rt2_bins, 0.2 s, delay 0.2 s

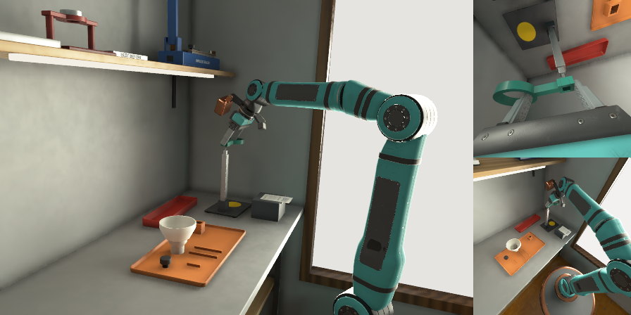R 664 25 293, 49 21 -85, -41 91 0, 80. Camera -387 993 503, 71 -68 -19, -69 -72 4

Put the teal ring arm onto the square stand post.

0 128 128 124 127 129 127 91
